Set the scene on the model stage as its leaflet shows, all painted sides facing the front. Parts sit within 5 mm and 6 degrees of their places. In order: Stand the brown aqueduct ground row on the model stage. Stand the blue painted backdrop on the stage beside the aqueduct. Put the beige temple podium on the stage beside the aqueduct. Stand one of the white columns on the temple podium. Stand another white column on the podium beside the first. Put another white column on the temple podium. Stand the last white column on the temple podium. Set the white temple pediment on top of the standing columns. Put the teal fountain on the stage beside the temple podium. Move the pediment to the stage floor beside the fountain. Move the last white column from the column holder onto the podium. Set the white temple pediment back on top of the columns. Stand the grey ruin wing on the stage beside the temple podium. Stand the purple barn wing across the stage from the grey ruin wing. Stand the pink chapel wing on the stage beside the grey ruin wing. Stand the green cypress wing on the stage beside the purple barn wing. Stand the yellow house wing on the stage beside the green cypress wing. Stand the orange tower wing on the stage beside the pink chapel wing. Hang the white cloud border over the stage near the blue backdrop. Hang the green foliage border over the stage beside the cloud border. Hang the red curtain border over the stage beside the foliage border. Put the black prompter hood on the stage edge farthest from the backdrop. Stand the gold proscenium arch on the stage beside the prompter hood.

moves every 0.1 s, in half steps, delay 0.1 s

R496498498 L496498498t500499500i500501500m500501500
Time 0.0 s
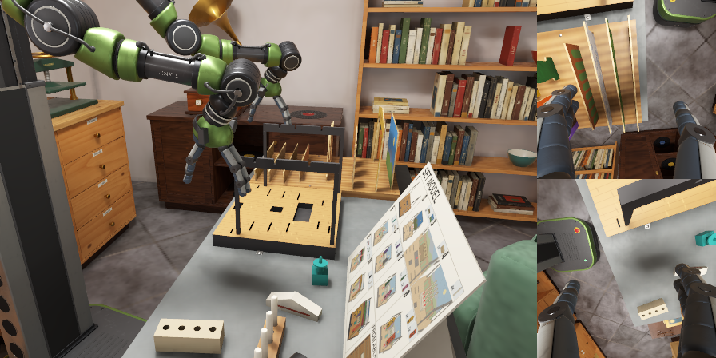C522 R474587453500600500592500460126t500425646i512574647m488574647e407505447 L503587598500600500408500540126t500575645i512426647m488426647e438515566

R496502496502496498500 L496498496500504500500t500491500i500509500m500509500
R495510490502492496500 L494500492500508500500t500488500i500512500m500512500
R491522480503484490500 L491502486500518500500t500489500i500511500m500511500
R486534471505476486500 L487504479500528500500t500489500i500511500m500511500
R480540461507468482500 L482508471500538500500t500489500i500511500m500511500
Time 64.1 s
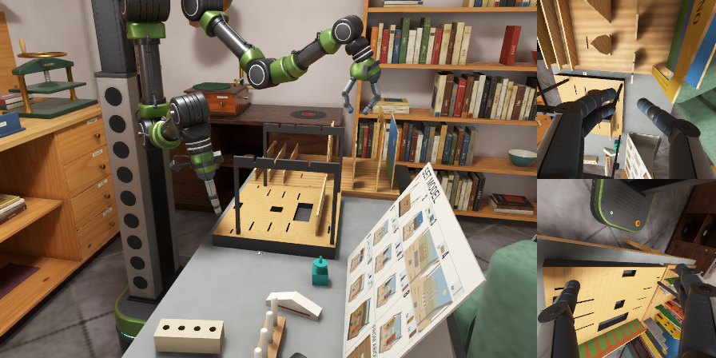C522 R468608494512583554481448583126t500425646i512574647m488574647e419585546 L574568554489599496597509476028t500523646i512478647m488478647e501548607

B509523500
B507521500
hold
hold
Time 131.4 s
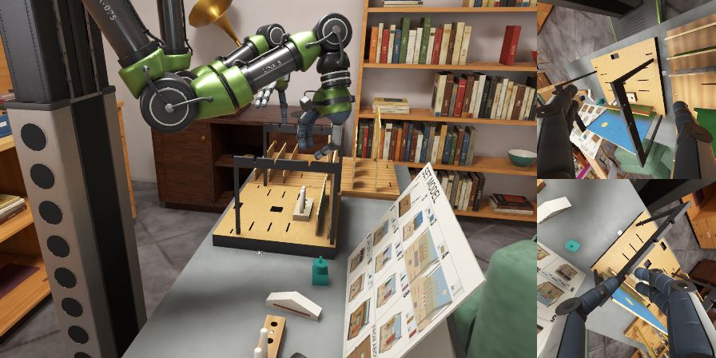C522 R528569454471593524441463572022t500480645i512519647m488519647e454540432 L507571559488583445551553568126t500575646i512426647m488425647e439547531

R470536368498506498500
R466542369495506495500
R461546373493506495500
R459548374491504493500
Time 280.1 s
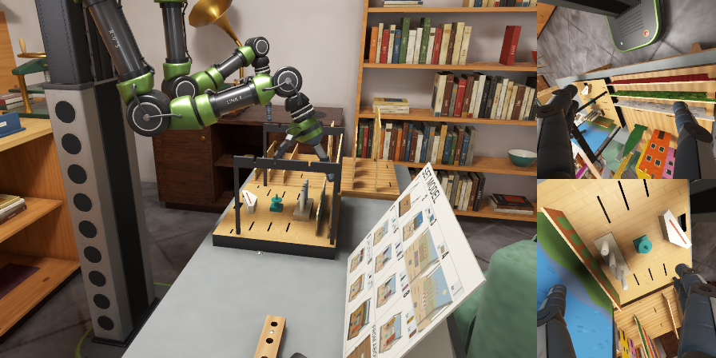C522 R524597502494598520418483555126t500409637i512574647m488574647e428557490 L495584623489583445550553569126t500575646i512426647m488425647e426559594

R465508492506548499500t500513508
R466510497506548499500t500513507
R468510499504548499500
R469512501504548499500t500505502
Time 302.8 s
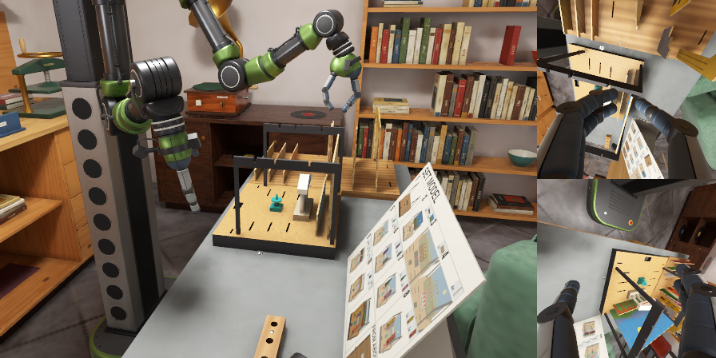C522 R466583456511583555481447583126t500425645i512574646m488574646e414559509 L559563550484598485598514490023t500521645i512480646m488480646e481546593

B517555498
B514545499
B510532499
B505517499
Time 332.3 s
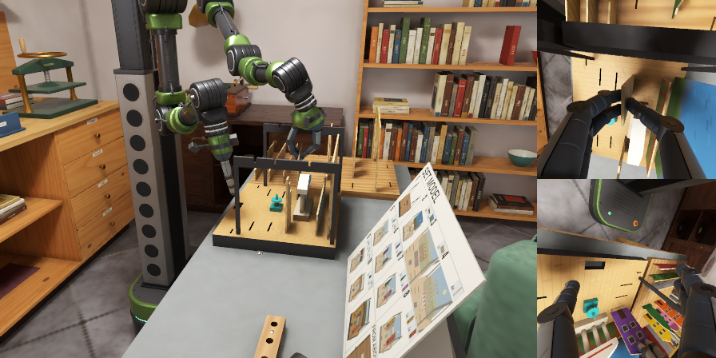C522 R476602515511583555482447583126t500425645i512574646m488574646e425578568 L528596529487598516597516482000t500505644i512491646m488491646e482536602

L497512506
L497512504
L497510504
L498508502
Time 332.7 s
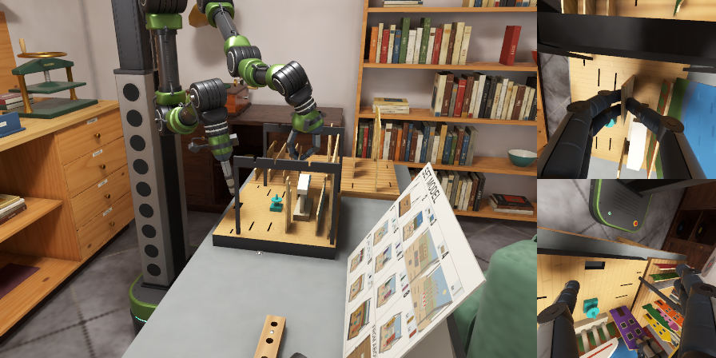C522 R476602515511583555482447583126t500425645i512574646m488574646e425578568 L528599530487598516597516482000t500505644i512491646m488491646e482537603

L497506504
hold
L498498502t500477487i500522488m500524487
L498498502
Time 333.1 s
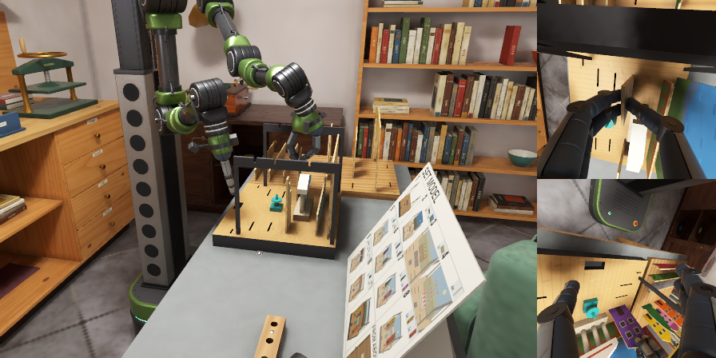C522 R475602515511583555482447583126t500425645i512574646m488574646e425578568 L528599530487598515597516482000t500505644i512491646m488491646e482537603

hold
hold
hold
hold
Lt500478488i500521489m500522488
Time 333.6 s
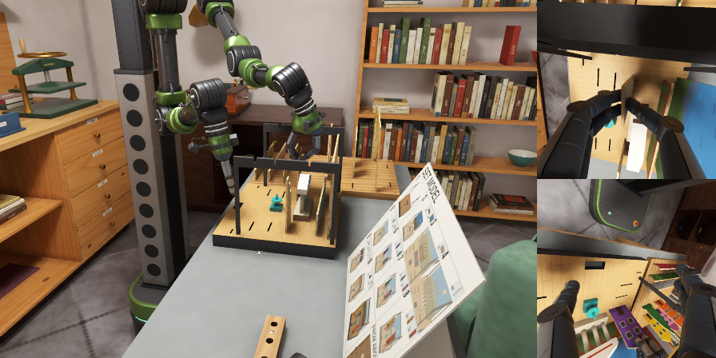C522 R475602515511583555482447583126t500425645i512574646m488574646e425578568 L528599530487598516597516482000t500506645i512491646m488491646e482537603

Lt500489495i500511495m500511495
Lt500501500i500500501m500500501
L497498504t500502500i500498500m500498500
Lt500502500i500497500m500497500
Lt500503499i500496499m500497499
Lt500511500i500491500m500491500
Lt500512500i500491500m500491500
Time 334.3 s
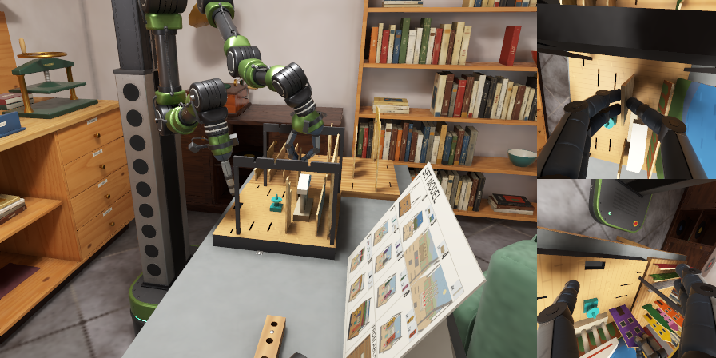C522 R476602515511583555482447583126t500425645i512574646m488574646e425578568 L528599530487598516597516482005t500510645i512487646m488487646e482537603

Li500495501m500494501
Lm500498500
hold
hold
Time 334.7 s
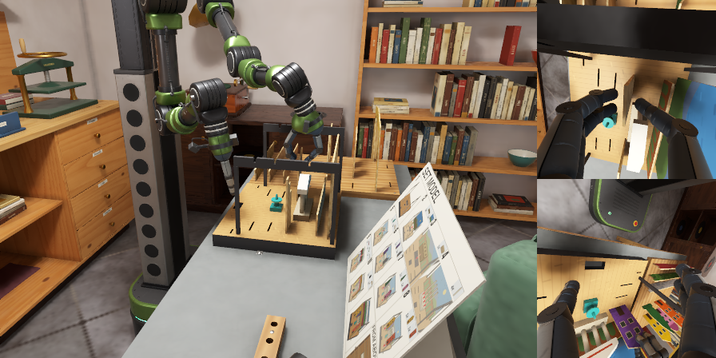C522 R475602515511583555482447583126t500425645i512574646m488574646e425578568 L528599530487598516597516482023t500521645i512480647m488480647e482537603

L500496502
L500488502
L500474502
L497454504
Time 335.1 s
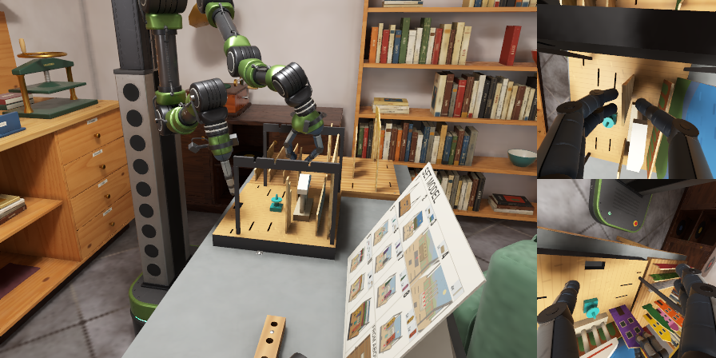C522 R476602515511583555482447583126t500425645i512574646m488574646e425578568 L528598530487598516597516482023t500521645i512480647m488480646e482537603

L497432504
L503412509498500500500
L512396516494500501500
L527396536488500502500
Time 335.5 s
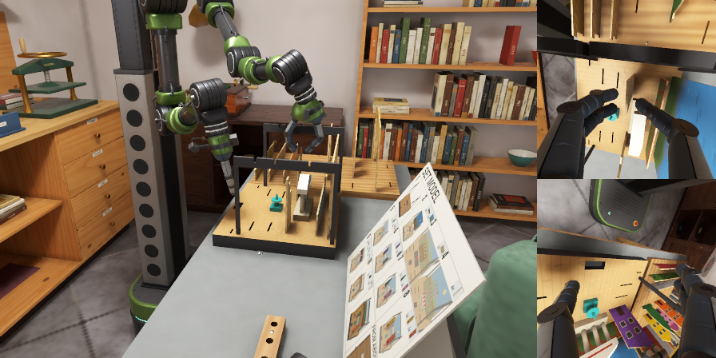C522 R475602515511583555482447583126t500425645i512574646m488574646e425578568 L528586530487598515597515482023t500521645i512480647m488480646e482538604

L546404557483500504500
L561424582483500504500
L571446595483500506500
L575472606483500506500
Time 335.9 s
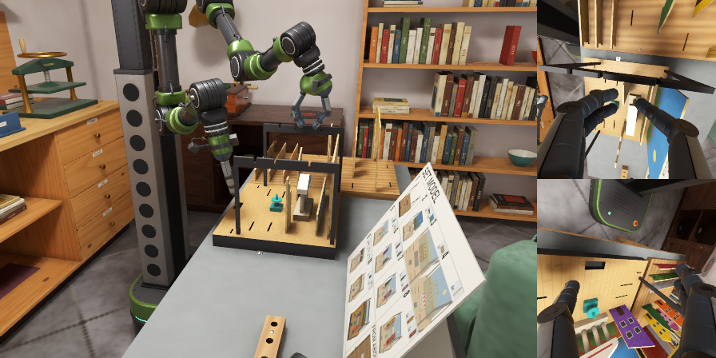C522 R475602515511583555482447583126t500425645i512574646m488574646e425578568 L536571539486599505597515480023t500521645i512480647m488480646e487544612

L577490609481500503500
L576504611481500503500
L575512610481500503500
L574518612483500504500
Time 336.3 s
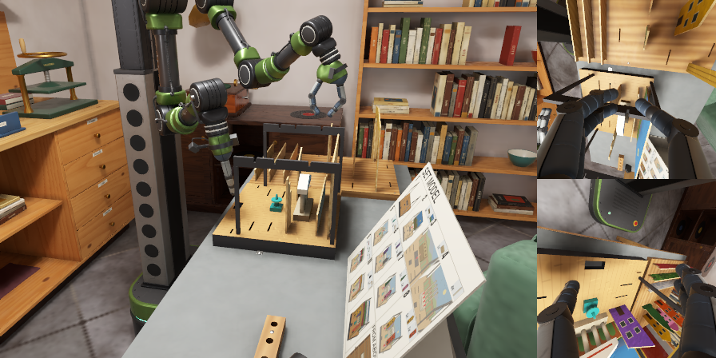C522 R476602515511583555482447583126t500425645i512574646m488574646e425578568 L550569557483598494597515479023t500521645i512480647m488480646e493552625

L572522612483500504500
L572526612484500502500
L573530610484500502500
L573534610484500502500
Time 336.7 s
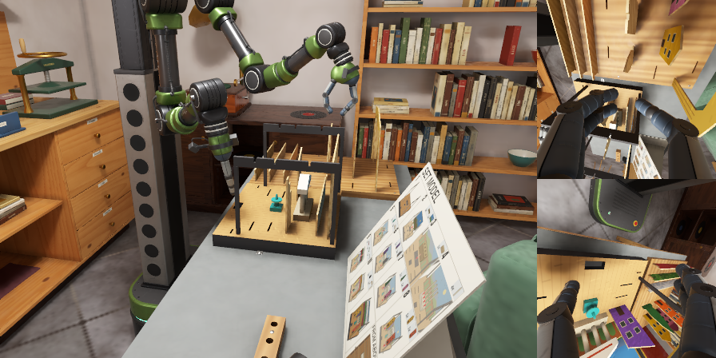C522 R476602515511583555482447583126t500425645i512574646m488574646e425578568 L562573576481597484596515477023t500521645i512480647m488480646e496558638

L573536608481500503500
L571540608481500503500
L569542605481500503500
L562548598482500501500
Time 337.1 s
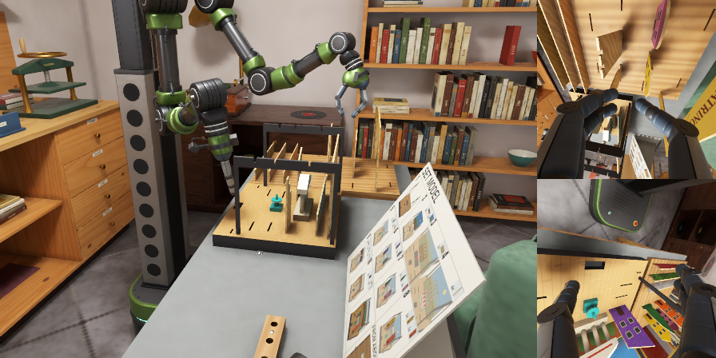C522 R476602515511583555482447583126t500425645i512574646m488574646e425578568 L575580594479594474596514475023t500521645i512480647m488480646e500560650

L556554587482500501500
L541560565486500500500
L523564538490500500500
L508558517
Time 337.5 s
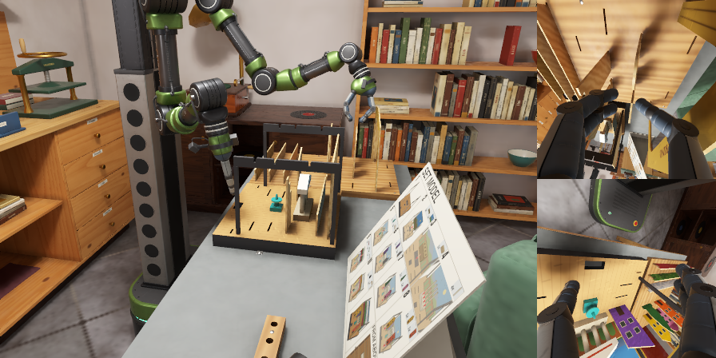C522 R476602515511583555482447583126t500425645i512574646m488574646e425578568 L584589608478591465596513474023t500521645i512480647m488480646e501561658

L501548506
L498530502
L498514500
L498504500
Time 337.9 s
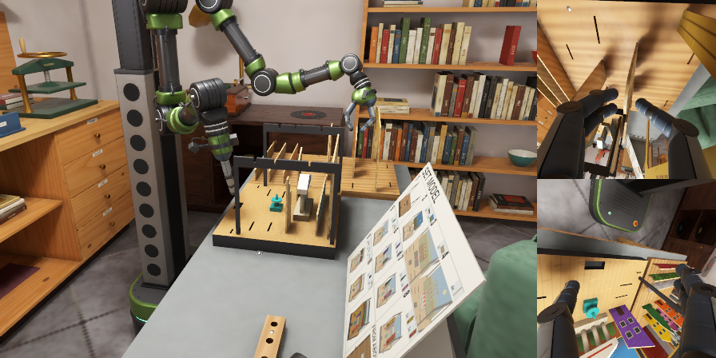C522 R476602515511583555482447583126t500425645i512574646m488574646e425578568 L585597609478591464596513474023t500521645i512480647m488480646e499562659

hold
hold
Lt500496500i500505500m500504500
hold
Li500505500m500504500
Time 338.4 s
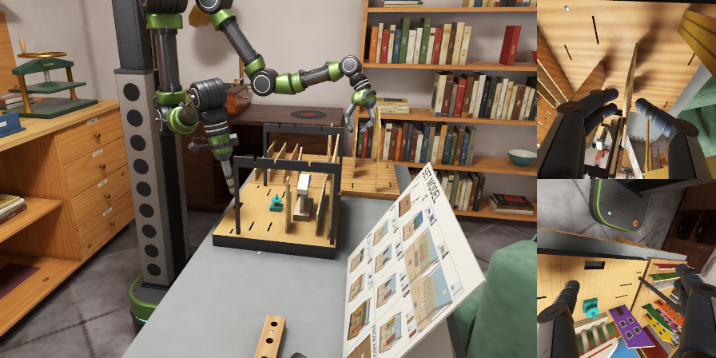C522 R476602515511583555482447583126t500425645i512574646m488574646e425578568 L585598609478591464596512474020t500519645i512482647m488482646e499563659

Lt500496500i500505500m500504500
Li500505500m500504500
Lt500496501i500505500m500504501
Lt500496501i500505500m500504501
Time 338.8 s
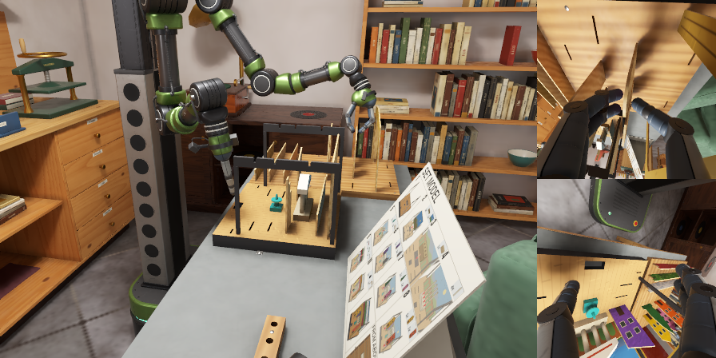C522 R476602515511583555482447583126t500425645i512574646m488574646e425578568 L585598609478591464596512474010t500515645i512488647m488487646e499563659

Lt500496500i500505500m500505500
Lt500494500i500506500m500506500
Lt500494500m500506500
Lt500494497i500505497m500505498
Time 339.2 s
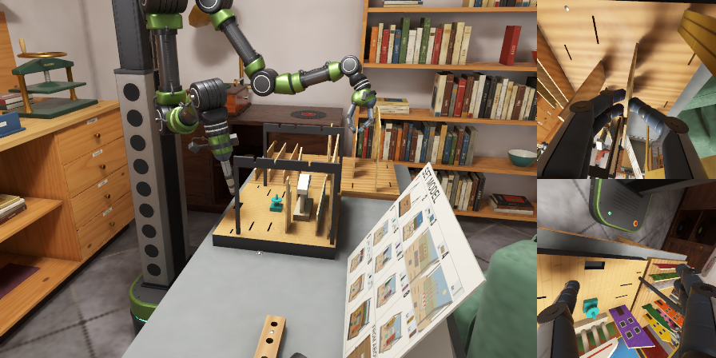C522 R476602515511583555482447583126t500425645i512574646m488574646e425578568 L585598609478591464596512474001t500511646i512492648m488492647e499563659

Lt500484491i500514492m500512493
Lt500475483i500522487m500520488
Lt500474483i500523487m500521488
L498494502
L498482502t500475485
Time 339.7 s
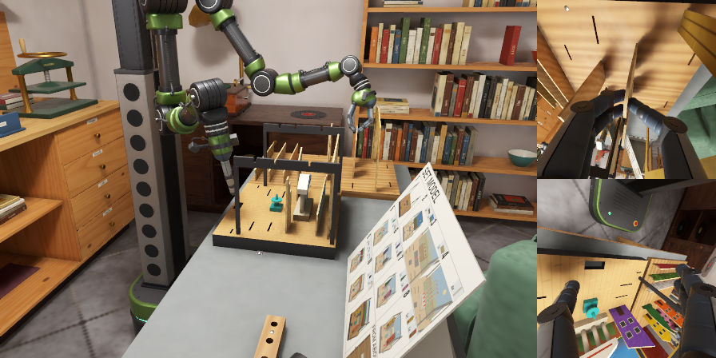C522 R476602515511583555482447583126t500425645i512574646m488574646e425578568 L585598609478591464596513474000t500508644i512494646m488493646e499563659

L498468502
L498452500
L494436497
L481418489502500500500
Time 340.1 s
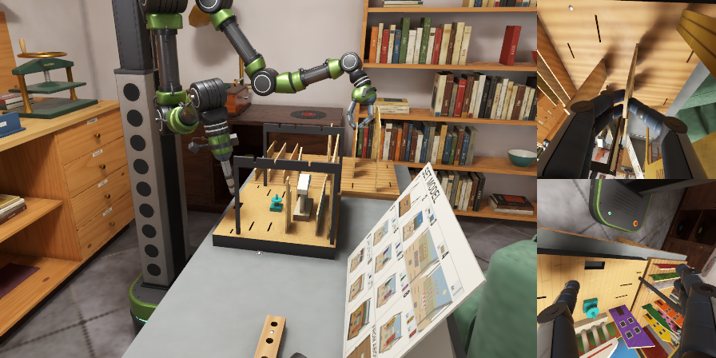C522 R476602515511583555482447583126t500425645i512574646m488574646e425578568 L585592609478591464596512474000t500508644i512494646m488493646e500562658

L469404479
L457396465504498501500
L450394454
L448396444502498498500
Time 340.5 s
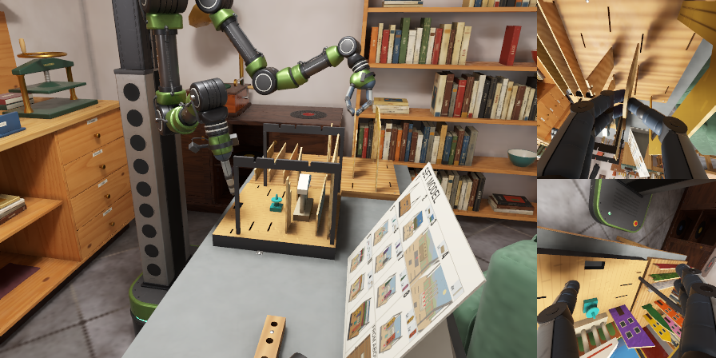C522 R476602515511583555482447583126t500425645i512574646m488574646e425578568 L580576604479591465596513475000t500508644i512494646m488493646e501560654

L447398437
L447402433500500498500
L450402432500500498500
L452406430500498498500
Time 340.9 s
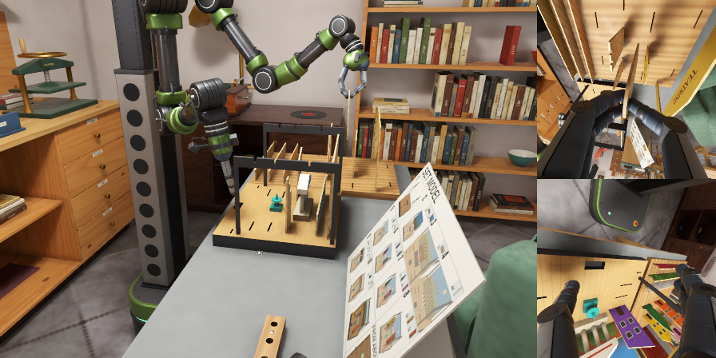C522 R476602515511583555482447583126t500425645i512574646m488574646e425578568 L571559593480592465596511476000t500508644i512494646m488493646e503557647

L453410432
L459420439500498498500
L465434450
L473450464
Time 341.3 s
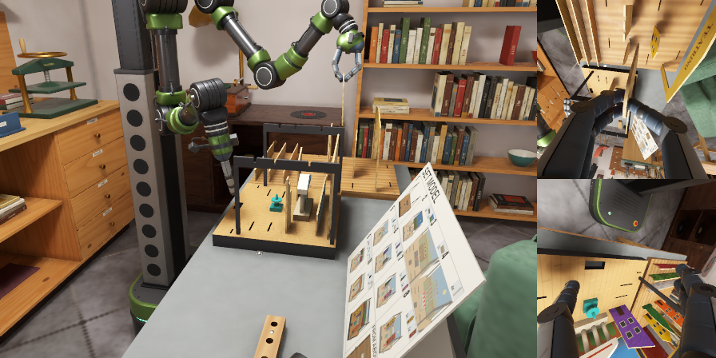C522 R476602515511583555482447583126t500425645i512574646m488574646e425578568 L564544582482592465597510477000t500508644i512494646m488493646e505551638

L481466477498500500500
L489482490
hold
L498496502
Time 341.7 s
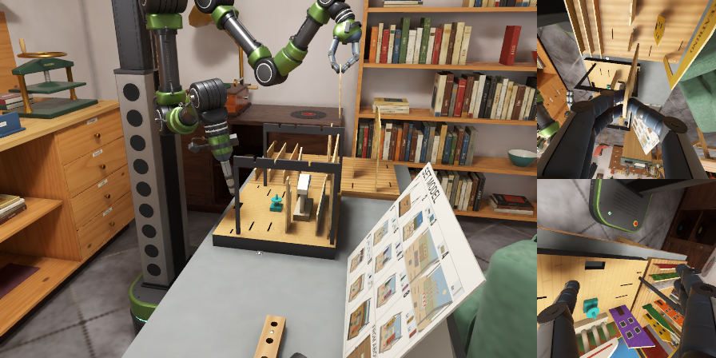C522 R476602515511583555482447583126t500425645i512574646m488574646e425578568 L561539577482592465597510477000t500508644i512494646m488493646e505549635

hold
hold
B500499500
B497490500
Lt500476486i500524487 B493476501
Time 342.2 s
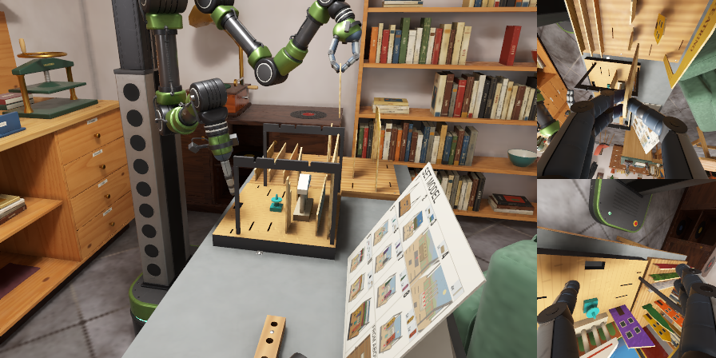C522 R475602515511583555482447583126t500425645i512574646m488574646e425578567 L561539577482592465597510477000t500508644i512494646m488493646e505549634

B489464501
L490496488502500498500 B489462501
B491470500
B496485500
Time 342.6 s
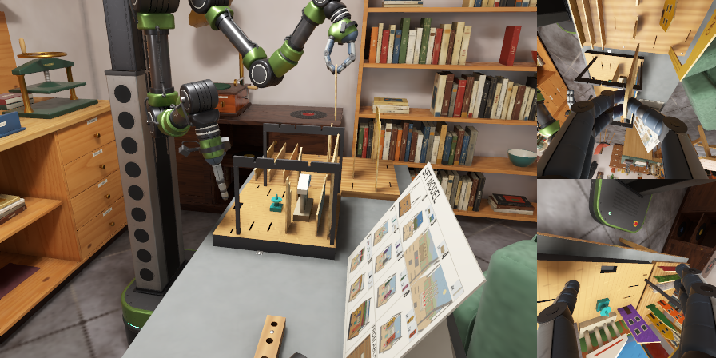C522 R468602502511582555482447583126t500425645i512574646m488574646e418578555 L553539564483592465597510477000t500508644i512494646m488493646e498549621

hold
hold
hold
L493498495
